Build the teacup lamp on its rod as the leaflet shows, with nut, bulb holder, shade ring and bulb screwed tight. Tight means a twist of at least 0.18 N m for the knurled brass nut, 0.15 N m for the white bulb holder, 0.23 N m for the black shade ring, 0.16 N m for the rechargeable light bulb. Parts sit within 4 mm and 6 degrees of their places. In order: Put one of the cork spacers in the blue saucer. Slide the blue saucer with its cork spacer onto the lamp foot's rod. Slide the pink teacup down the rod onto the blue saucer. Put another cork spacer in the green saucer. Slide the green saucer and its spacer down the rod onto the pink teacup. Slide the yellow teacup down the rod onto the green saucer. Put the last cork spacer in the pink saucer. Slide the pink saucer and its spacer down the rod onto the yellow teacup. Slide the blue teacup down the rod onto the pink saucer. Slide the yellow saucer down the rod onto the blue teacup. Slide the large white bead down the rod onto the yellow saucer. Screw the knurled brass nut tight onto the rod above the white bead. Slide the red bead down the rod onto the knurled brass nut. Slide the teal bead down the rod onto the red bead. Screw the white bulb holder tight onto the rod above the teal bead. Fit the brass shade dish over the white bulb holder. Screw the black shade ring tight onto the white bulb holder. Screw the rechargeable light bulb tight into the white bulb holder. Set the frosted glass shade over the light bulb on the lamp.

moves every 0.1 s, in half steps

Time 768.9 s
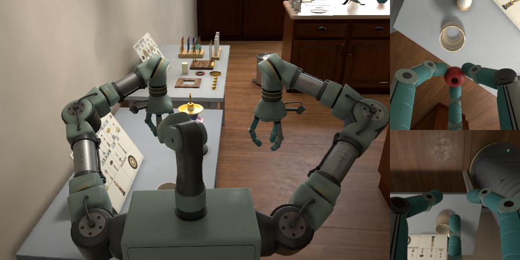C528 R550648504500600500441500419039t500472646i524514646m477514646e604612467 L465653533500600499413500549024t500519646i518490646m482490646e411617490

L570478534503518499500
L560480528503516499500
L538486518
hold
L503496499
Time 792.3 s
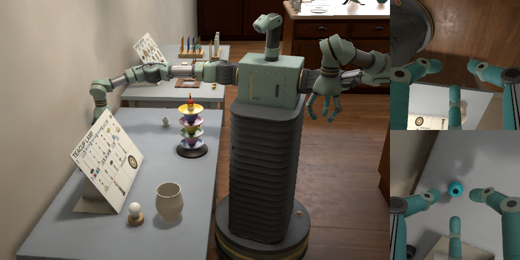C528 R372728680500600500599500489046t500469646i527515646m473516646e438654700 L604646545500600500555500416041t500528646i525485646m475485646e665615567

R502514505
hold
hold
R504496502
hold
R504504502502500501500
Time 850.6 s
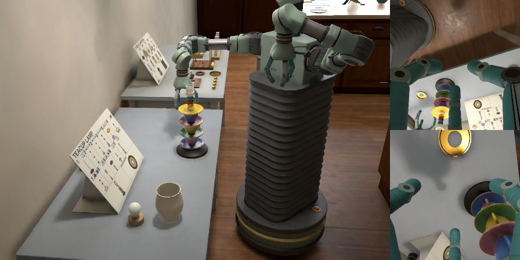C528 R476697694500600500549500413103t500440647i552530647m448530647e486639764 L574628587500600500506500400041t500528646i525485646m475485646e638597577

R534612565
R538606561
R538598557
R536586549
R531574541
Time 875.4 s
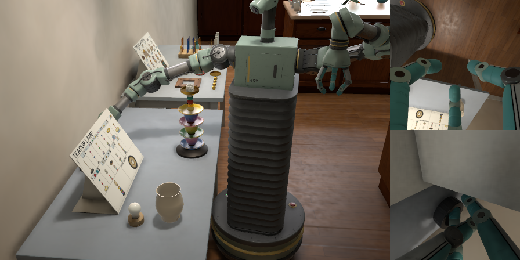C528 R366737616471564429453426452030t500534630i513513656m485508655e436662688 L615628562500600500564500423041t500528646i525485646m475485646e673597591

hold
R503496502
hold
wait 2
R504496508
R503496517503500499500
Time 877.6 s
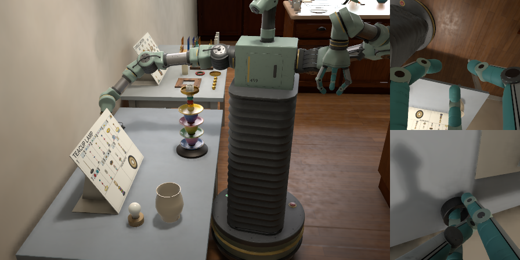C528 R373737654486593466442464427030t500534630i513513656m485508655e433643704 L615628562500600500564500423041t500528646i525485646m475485646e673597591

R541494553524500490500
R542496541518500491500
R536496532515500493500
R529496522511500495500
R523494516508500496500
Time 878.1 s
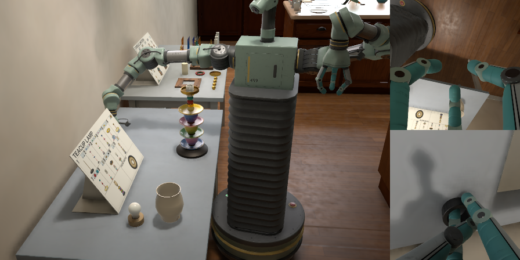C528 R381737664491597479440478423030t500534630i513513656m485508655e433639710 L615628562500600500564500423041t500528646i525485646m475485646e673597591

hold
R508496506503500499500
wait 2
R502496501
hold
R502490501
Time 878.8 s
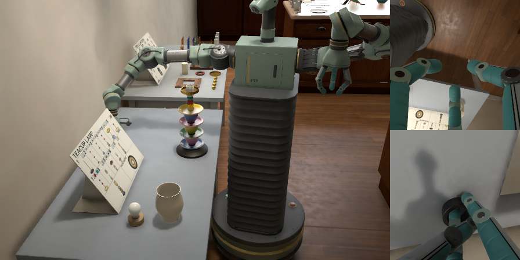C528 R382737665492598481440480422030t500534630i513513656m485508655e434638711 L615628562500600500564500423041t500528646i525485646m475485646e673597591

R502480501
R502470501502494501500
R497468501503484502500
R496472499508472503500
R493478500509464504500
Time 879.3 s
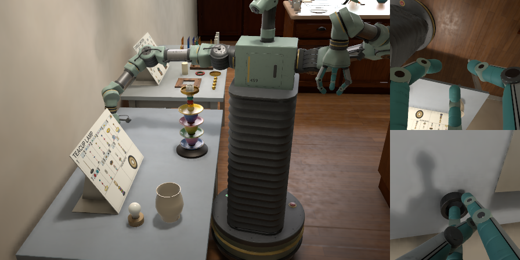C528 R382732665493598482447481418030t500534630i513513656m485508655e434637712 L615628562500600500564500423041t500528646i525485646m475485646e673597591

R492484497511458502500
R492488497511456502500
R492492497511456502500
R493492500511456502500
R493492500511456502500
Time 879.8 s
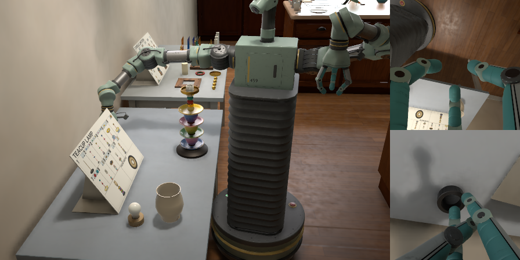C528 R380730664496599488476487404030t500534630i513513656m485508655e433639708 L615628562500600500564500423041t500528646i525485646m475485646e673597591

R491492499511456502500
R491494499509456501500
R491494499510456500500
R491494499510456500500
R491492499510456500500
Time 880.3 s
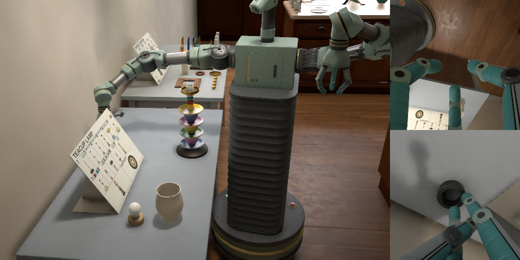C528 R378729664498600493505494400030t500534630i513513656m485508655e432641703 L615628562500600500564500423041t500528646i525485646m475485646e673597591

R491492499508456498500
R491492499508456498500
R494494498507464497500
R497494501504478501500
hold
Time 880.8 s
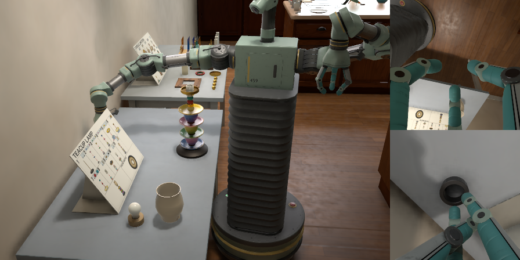C528 R375729663501600499536499407030t500534630i513513656m485508655e432643697 L615628562500600500564500423041t500528646i525485646m475485646e673597591

hold
R503496502500500500500
hold
hold
Rt500499501
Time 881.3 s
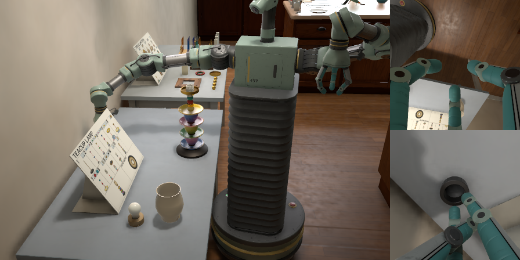C528 R375729664500600500537500407030t500534630i513513656m485508655e432643697 L615628562500600500564500423041t500528646i525485646m475485646e673597591

Rt500485511i509504501m491505501
Rt500454524i528514501m473516501
Rt500424524i547523496m460523498
Rt500405507i544521493m454527492
Ri536518490m465520490
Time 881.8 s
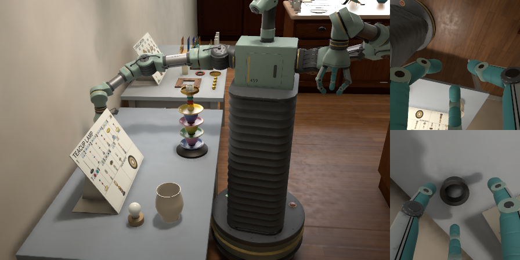C528 R375729664500600500537500407108t500445655i556533653m443532653e432643697 L615628562500600500564500423041t500528646i525485646m475485646e673597591

Ri520510492
Rt500484494
Rm497502498
Rt500500498i498499499m503499499
Rt500511499i490494500m510495500
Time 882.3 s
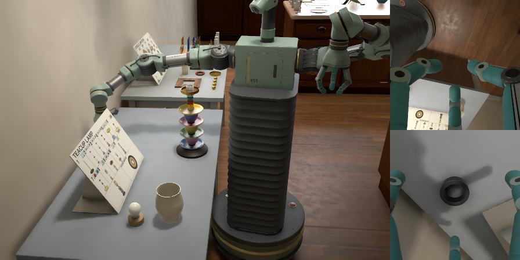C528 R375729664500600500537500407142t500421647i569540647m432539647e432643697 L615628562500600500564500423041t500528646i525485646m475485646e673597591

Rm510495500
Rt500510499i491495499m509495499
Rt500507499i492495499m509495499
Rt500505500i491495500m509494500
Rt500505500i490494500m510494500
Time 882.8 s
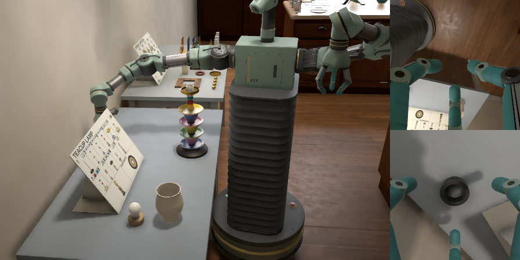C528 R375729664500600500537500407111t500435646i555532647m446531646e432643697 L615628562500600500564500423041t500528646i525485646m475485646e673597591

Rt500506500i490494500m511494500
Rt500507500i490494500m510494500
Rt500508500i490494500m511494500
Rt500508500i491495500m509495500
Rt500508500i496498500m504498500
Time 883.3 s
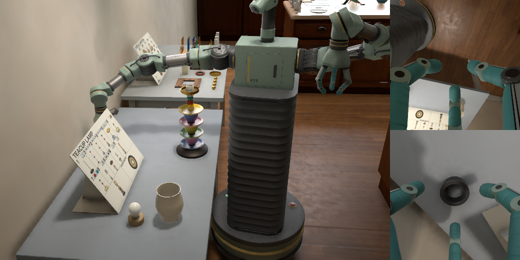C528 R375729664500600500537500407079t500447646i539522647m462522647e432643697 L615628562500600500564500423041t500528646i525485646m475485646e673597591

Rt500508500i496498500m503498500
Rt500510500
Rt500502500i494497499m506497499
Rt500502500i499499500m501500500
Rt500502500i497498500m502499500
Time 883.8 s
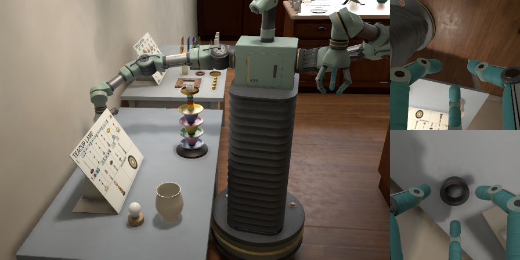C528 R375729664500600500537500407068t500454647i535520646m466520646e432643697 L615628562500600500564500423041t500528646i525485646m475485646e673597591

Rt500507499i494497499m505497499
R502500501t500501500i500500499m500499500
R502514501t500501500i503502500m497501500
R503532502
R503538502
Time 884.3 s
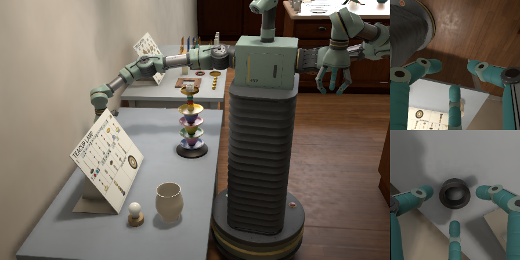C528 R375731664500600500537500407066t500458646i535521646m465520646e432645696 L615628562500600500564500423041t500528646i525485646m475485646e673597591

R503534502
R502524501
R503516502t500504500i497498500m503498500
R504510501t500512500i490494500m510494500
Ri490494500
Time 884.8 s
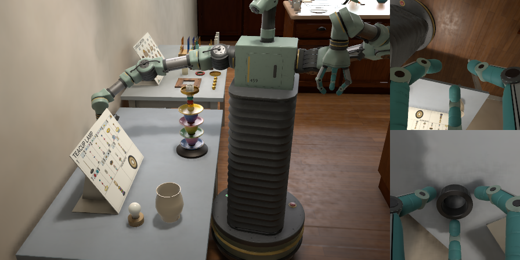C528 R376737664500600500537500407060t500463646i533519646m466519646e432648693 L615628562500600500564500423041t500528646i525485646m475485646e673597591

Rt500510500i490494500m510495500
Rt500502499i497498499m503499499
Rt500504498i494496497m507496497
R502498501t500507497i490494496m510494496
hold
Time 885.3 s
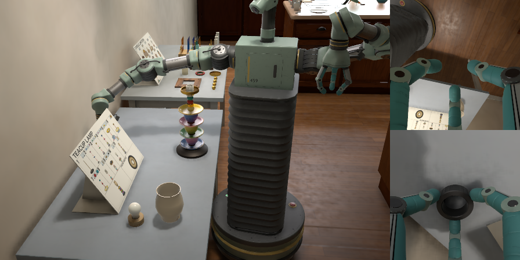C528 R375738664500600500537500407047t500469646i528515646m472516646e432649693 L615628562500600500564500423041t500528646i525485646m475485646e673597591

Ri491496497
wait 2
R503484502
R503470502
R502454501
R503440499500496500500
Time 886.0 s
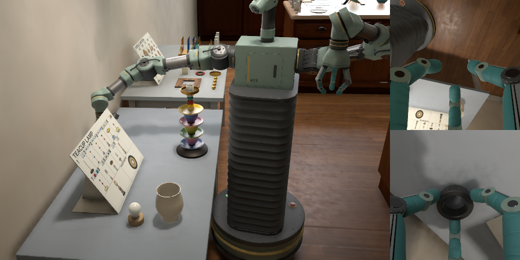C528 R375734664500600500537500407047t500469646i527516646m472516646e432646695 L615628562500600500564500423041t500528646i525485646m475485646e673597591

R502422501500486500500
R502404501500472500500
R500386500500458500500
R499374497500448500500
R499362497500440500500
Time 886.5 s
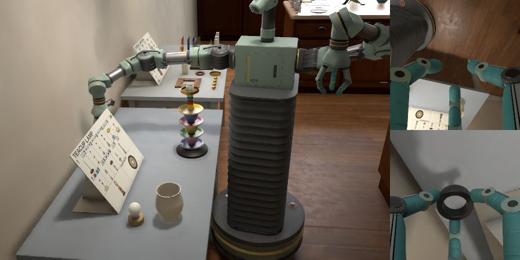C528 R375714663500600500556500417047t500469646i527516646m472516646e432638702 L615628562500600500564500423041t500528646i525485646m475485646e673597591

R499356497500434500500
R498350499500432500500
R498350496500430500500
R503350492500426500500
R511352481500422500500
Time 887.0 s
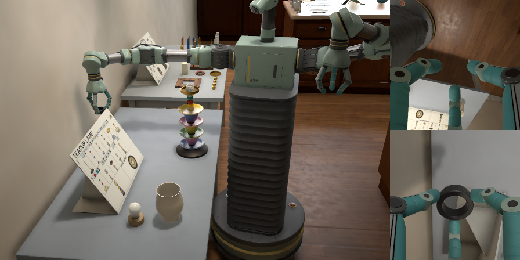C528 R374683662500600499589500455047t500469646i527516646m472516646e432633702 L615628562500600500564500423041t500528646i525485646m475485646e673597591

R525362464500412500500
R540374445502402501500e498452450
R547396435502394501500i492495497m509494497e500448454
R548416434502392501500e503442461
R544438440501390498500e508444467
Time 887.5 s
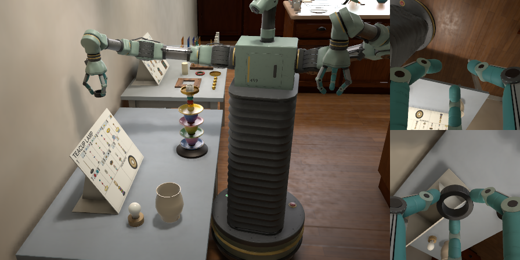C528 R381659652500600500597500524047t500469646i527516646m472515646e432624695 L615628562500600500564500423041t500528646i525485646m475485646e673597591

R542450446501390498500e509446472
R537460450500390500500e508454474
R536466452500392500500
R536470452500392500500
R535472453500390500500
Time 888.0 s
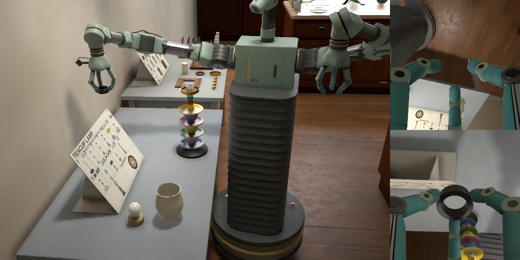C528 R389651640500600500549500587047t500469646i527516646m472515646e433614690 L615628562500600500564500423041t500528646i525485646m475485646e673597591

R532476454500390500500
R532476454498390499500
R532476454498392499500
R532476454498392499500
R532476454499390502500
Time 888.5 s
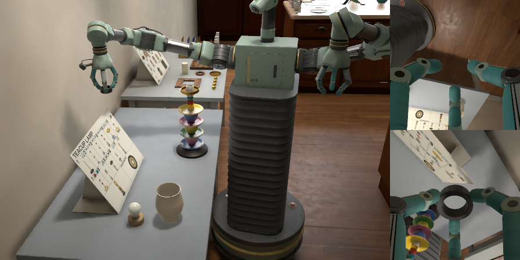C528 R395646630501600500470500595047t500469646i527516646m472515646e435609683 L615628562500600500564500423041t500528646i525485646m475485646e673597591

R532476457499390502500
R532476457500392500500
R531478458500398500500
R526480462500410500500
R524484468500422500500
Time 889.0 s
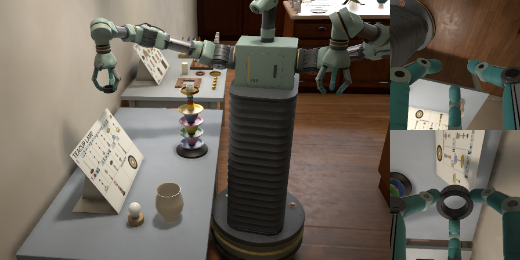C528 R401642620500600500412500547047t500469646i527516646m472515646e438603677 L615628562500600500564500423041t500528646i525485646m475485646e673597591

R520486475500436500500
R516486480500448500500
R511490488500466500500
R508492496
hold
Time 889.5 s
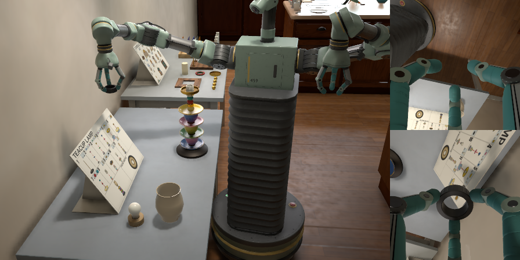C528 R403641615500600501401500514047t500469646i527516646m472515646e439601673 L615628562500600500564500423041t500528646i525485646m475485646e673597591

R503496502
hold
hold
B501501499
B503504495
B506509489
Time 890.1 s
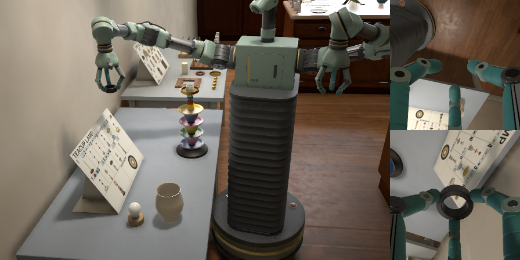C528 R403641616500600500401500515047t500469646i527516646m472515646e440601673 L614628561500600500563500423041t500528646i525485646m475485646e673597590

Ri493494498m509494497 B509514483
B513519478
B517523473
B520528467
B522532462
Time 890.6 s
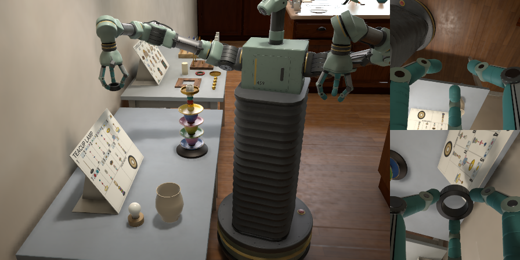C528 R407641622500600500403500524047t500469646i528515646m472515646e447601675 L611628546500600500555500417041t500528646i525485646m475485646e672597572

B525535457
B529538453
B532542448
B534546444
B536549441
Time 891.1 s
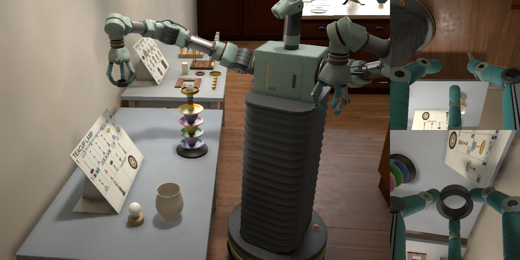C528 R414641633500600500409500542047t500469646i528515646m472515646e463601677 L600628520500600500539500408041t500528646i525485646m475485646e665597535

B538551438
B540553435
B542555432
B544557430
B545558429
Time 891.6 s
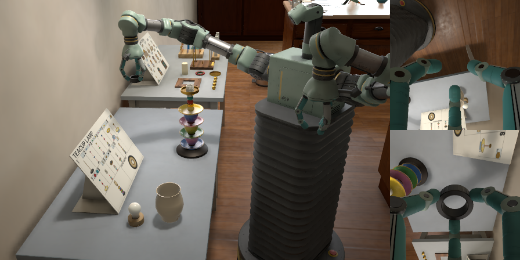C528 R426641645500600500423500564047t500469646i528515646m472515646e485601676 L578628489500600500514500401041t500528646i525485646m475485646e646597488

B545558428
Ri492496497m508493497 B545559427
B546560426
B546559426
B545558427
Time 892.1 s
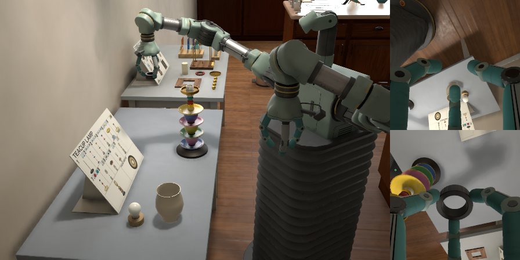C528 R443640654500600500443500582047t500468646i527515646m472515646e507601668 L547628462500600500487500401041t500528646i525485646m475485646e611597443

B544558429
B544557430
B542555432
B540553435
B539551438
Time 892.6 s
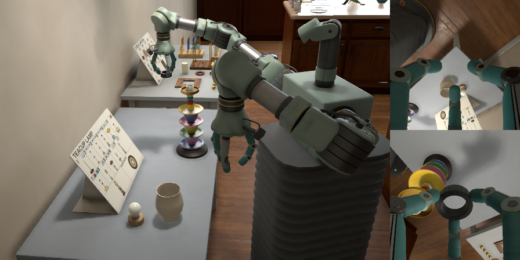C528 R460640658500600500466500594047t500468646i527515646m472515646e526601655 L512629446500600500462500407041t500528646i525485646m475485646e569597411

B537548440
B534545444
B531543448
Rt500508498i493495498m509494497 B529540453
B526535457
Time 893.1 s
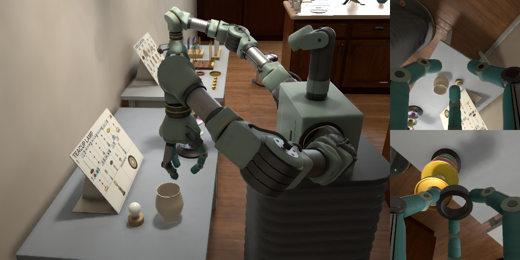C528 R473640658500600500485500599047t500468646i527515646m472515646e538601641 L482628440500600500445500417041t500528646i525485646m475485646e530597394

B523531462
B519527467
B516523472
B513519477
B510515483
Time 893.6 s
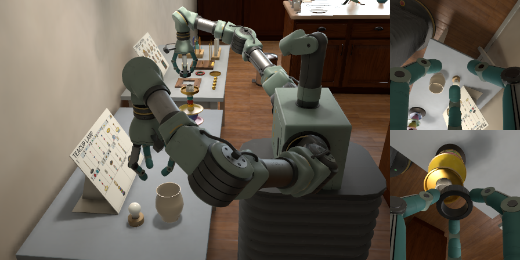C528 R481640657500600500496500600047t500468646i527515646m472515646e544601633 L466628440500600500436500423041t500528646i525485646m475485646e507597388

B506509489
B503504495
hold
hold
hold
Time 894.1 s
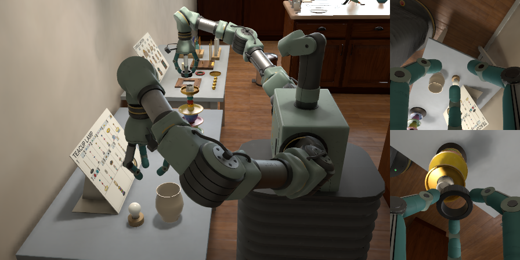C528 R482641657500600500497500600047t500468646i527515646m472515646e545601631 L464628440500600500435500424041t500528646i525485646m475485646e503597387

hold
hold
hold
hold
hold
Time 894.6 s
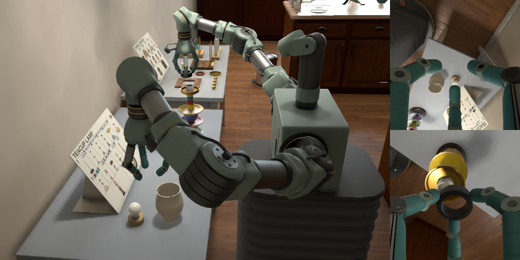C528 R482641657500600500497500600047t500468646i527515646m472515646e545601631 L464628440500600500435500424041t500528646i525485646m475485646e503597387

R513510487500492500500
R522524477500486500500
R524534473501484501500
R521534478500488503500
R513522487
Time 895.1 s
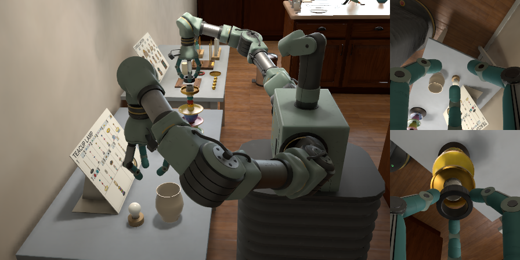C528 R485647654500600500489499599047t500468646i527515646m472515646e551605635 L464628440500600500435500424041t500528646i525485646m475485646e503597387

R507510493i493494498m509495497
hold
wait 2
R503496497
R503498497
R503502497
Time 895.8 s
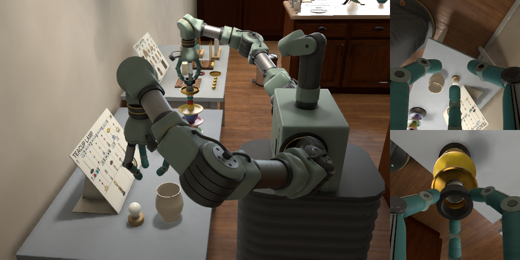C528 R485648653499600500488500599047t500469646i528515646m472515646e552606636 L464628440500600500435500424041t500528646i525485646m475485646e503597387

R503506497
R503510497
R503510497i492495497m508493497
R503510497
R503508497
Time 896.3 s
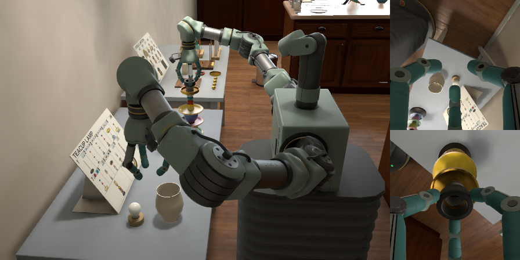C528 R485650653500600500488500599047t500468646i528515646m472515646e552608636 L464628440500600500435500424041t500528646i525485646m475485646e503597387

R503508497
R503508497500500500500
R503510497
R503510497
R503510497
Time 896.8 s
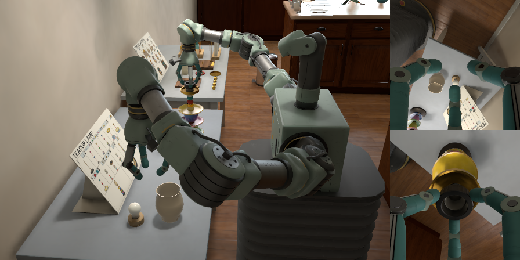C528 R485653653500600500488500599047t500468646i527515646m472515646e553609637 L464628440500600500435500424041t500528646i525485646m475485646e503597387

R503508497
R503506497
R503506497
R503504497
R503504497
